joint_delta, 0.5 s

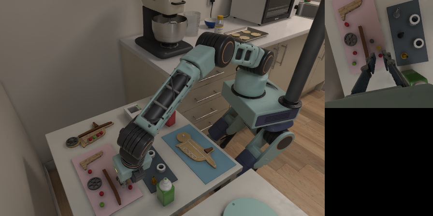R joints -30 61 5 55 -25 71 -67, 623 257 56, 11 -32 -94, -95 -31 0, 24. Torso joints 282. Base. Camera 631 734 703, -21 -77 -60, -96 27 -1

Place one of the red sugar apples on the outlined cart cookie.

R497511498503497492506500 B500500500
